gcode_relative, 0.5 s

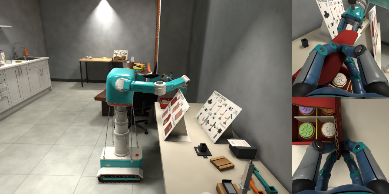R 585 -94 174, 2 62 -79, 68 -59 -44, 2, tips 0 -8 122, 6 0 122, 0 7 123, -8 0 123. L 550 44 240, 38 -92 -8, -52 -28 81, 1, tips 0 6 123, 7 0 122, 0 -8 123, -8 0 122. Base. Camera 180 -1750 700, 4 95 -32, 100 -3 3

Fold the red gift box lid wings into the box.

T1 G91 G1 X0.0 Y0.0 Z0.0 A0.0 B0.0 C0.0 S0.0
T2 G91 G1 X1.8 Y0.2 Z6.3 A0.1 B9.9 C-0.1 S0.0
T2 M100 (ring) -0.1 1.0 0.0
